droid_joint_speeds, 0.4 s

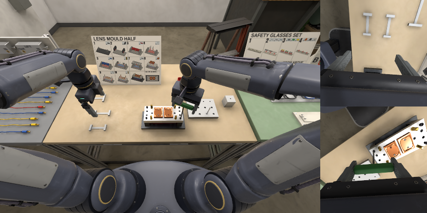R joints -14 15 17 108 -23 70 66, 368 -104 186, 0 0 -100, 44 90 0, 83. L joints 0 6 -1 105 -21 70 -82, 388 278 187, 0 0 -100, 100 0 0, 110. Torso joints 513. Base. Head 0 55. Camera 44 0 656, 57 0 -82, 0 -100 0

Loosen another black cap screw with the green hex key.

[-0.12, -0.01, -0.15, 0.02, 0.04, -0.04, 2.14, 0.36, 0.00, 0.00, 0.00, 0.01, 0.00, -0.01, 0.00, 0.00, 0.003, 0.000, 0.000, 0.000, 0.00, 0.00]
